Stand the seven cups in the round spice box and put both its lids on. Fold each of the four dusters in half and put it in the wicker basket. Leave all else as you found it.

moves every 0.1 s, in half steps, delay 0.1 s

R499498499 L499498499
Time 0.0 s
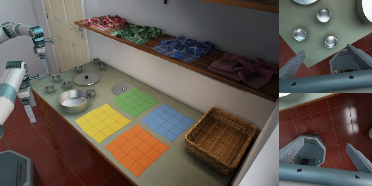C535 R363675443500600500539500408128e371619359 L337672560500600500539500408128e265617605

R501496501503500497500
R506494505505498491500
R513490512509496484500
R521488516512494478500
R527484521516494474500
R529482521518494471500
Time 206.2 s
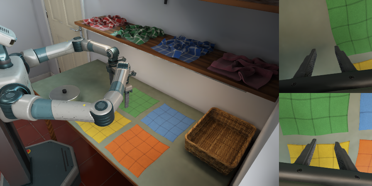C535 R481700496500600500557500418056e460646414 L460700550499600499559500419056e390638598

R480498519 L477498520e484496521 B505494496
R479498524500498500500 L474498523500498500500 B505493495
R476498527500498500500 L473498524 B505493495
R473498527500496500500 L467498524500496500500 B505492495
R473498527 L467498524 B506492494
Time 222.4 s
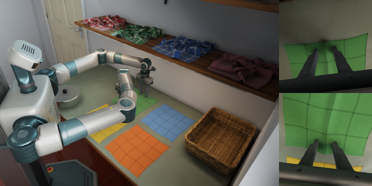C535 R481717511500600500573500431044e486652426 L517717546500600501573500431043e436649572

R499502499500500500494 L497504497500500500494
hold
R499504499500500500493 L499506499501500501493
hold
R500504497500500500493 L499504499500500500493
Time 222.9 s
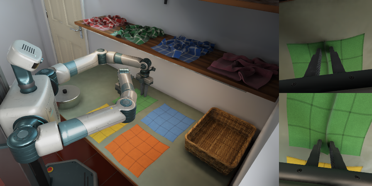C535 R481717511500600500573500431025e486652426 L517717546500600500573500431025e435649572

R500504497500500500500
R500504497500500500494 L499504499500500500494
hold
R500504497500500500495 L497506497501500501496
hold
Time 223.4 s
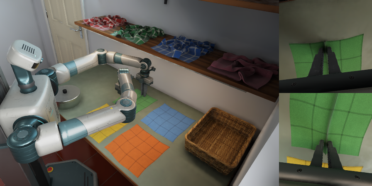C535 R481717511500600500573500431013e486652426 L517717546500600500573500431013e435649572

L497504497500500500497
hold
L499504499499500501506
L499506499
hold
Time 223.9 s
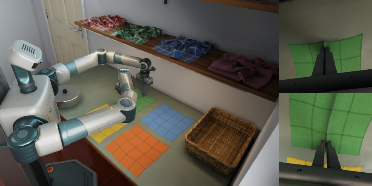C535 R481717511500600500573500431008e486652426 L517717546500600500573500431006e435650572

hold
R500504497501500499497 L499504499500500500497
hold
hold
R497504497500500500497 L497506497
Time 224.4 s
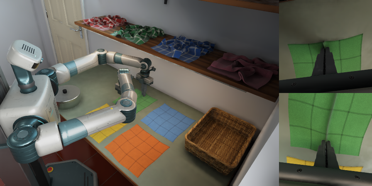C535 R481717511500600501573500431002e487652425 L517717546500600500573500431002e436650572

hold
L499504499501500501497
hold
hold
L497506497500500500500
hold
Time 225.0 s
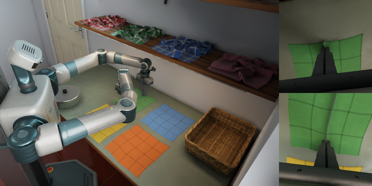C535 R481717511500600501573500431002e487652425 L517717546500600501573501431002e436649572

hold
L499504499
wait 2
R497498497 L497500497
R497494497 L497494497
R497484497 L497486497
R498476496 L497476497
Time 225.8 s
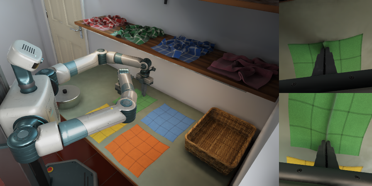C535 R481717511500600501573500431002e487652425 L517717546500600501573500431002e436650572

R498468496 L499468499
R500468497 L499468499
R499470499 L499470499
R499470499497500500500 L499470499
R497470497 L497470497
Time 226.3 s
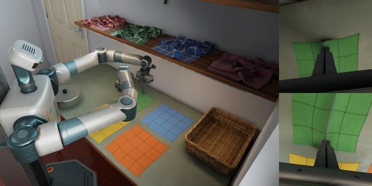C535 R481711510500600501573500431002e487649425 L516712546500600500573500431002e435647572

R497470497 L498468496
R499470499 L498468496
R500470497 L500468497
R500472497 L499472499e503486497
R497476497 L499476499e503488497
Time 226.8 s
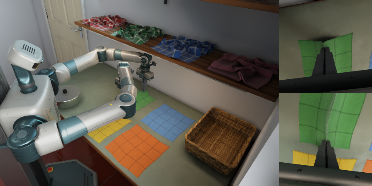C535 R481705511500600499573500431002e486645426 L516706546500600500573500431002e436645572

R497480497 L499480499e503490497
R497486497 L499486499e503496497
R499490499 L499490499e503498497
hold
hold
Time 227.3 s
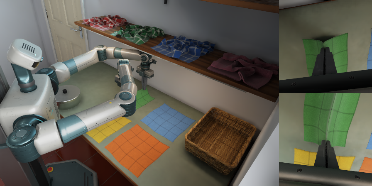C535 R481702510500600499573500431002e486642426 L516702546500600500573500431002e436642571

hold
hold
R500494497501500499500 L499494499496500496500
R500490497503500497500 L500488497491500492500
R500484497503500494500 L498482496485500487500
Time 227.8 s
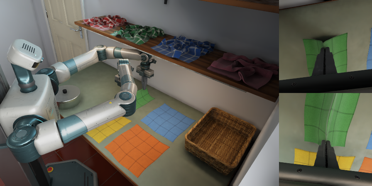C535 R481701511500600500573500431002e486642426 L516702546501600499573499431002e435642572

R498480496504500493500 L498478496484500482500
R501476496502500491500 L498474496479498478500
R501472496504500490500 L501470496478498477500
R503470494504500490500 L504468493476500476500
R504468496504500490500 L504468493476500476500
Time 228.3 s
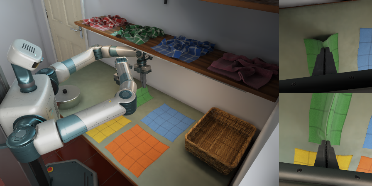C535 R481697510506600502573497431002e487639425 L517697545515598486572479433002e427644578

R507468493504498490500 L505468491475500474500
R507468493502498489500 L508466491475500474500
R508466491504500487500 L507466493476500473500
R511464488504500487500 L510464492476500473500
R518462484504500487500 L514460488477500474500
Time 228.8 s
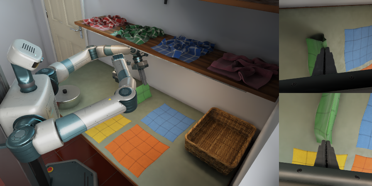C535 R483690509515599505573493432002e487634423 L518690544533589469565455439002e417647583

R524460479505498486500 L522460482479498473500
R530462476505498486500 L529460477482498475500
R531466474504498487500 L530466476483496477500e490506505
R527472476501500490500 L526472477486498482500e496502502
R519480482501500493500 L520480483491498486500e500504500
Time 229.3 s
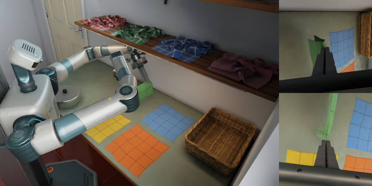C535 R488683506523597508572488432002e489628417 L523683541547578458557437447002e411650586

R511488488 L511486491e504506498
L504492496
hold
hold
hold
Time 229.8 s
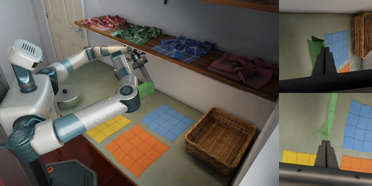C535 R491681503526596508572486432002e490626415 L526681539551573455553432450002e410650586

hold
hold
hold
hold
hold
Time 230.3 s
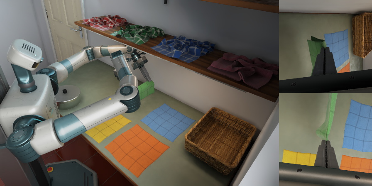C535 R491681503526596508572486432002e490626415 L526681539551573455554432450002e410650586

hold
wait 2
B501499500
B504494500
B510485500
B517475500
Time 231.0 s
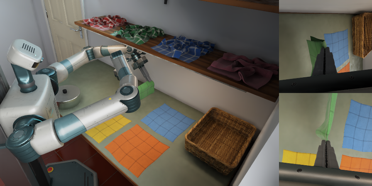C535 R491681503527596508572486432002e491626414 L526681539552573455553432450002e411650586

B523465499
R503498494 B528457499
B533452499
B536448499
B537446499
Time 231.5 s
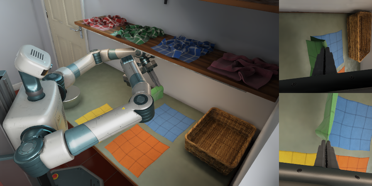C535 R506681489526596508572486432002e507626398 L541681524551573455553432450002e428650569

L499498499 B536445499
B535447498
B533451498
B529457499
B524464500
